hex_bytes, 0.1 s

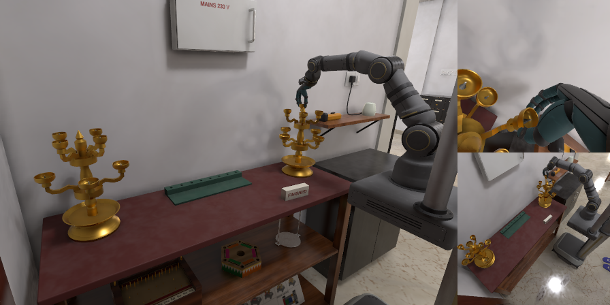R 371 191 1332, 14 99 1, -29 3 96, 30, tips 13 17 104, 21 59 105, 6 61 105. Base. Camera 523, 0 32 95, 100 -1 0

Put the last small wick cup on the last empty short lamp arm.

8037FA8107F47F7801CEC800800800800800800800800800800800800
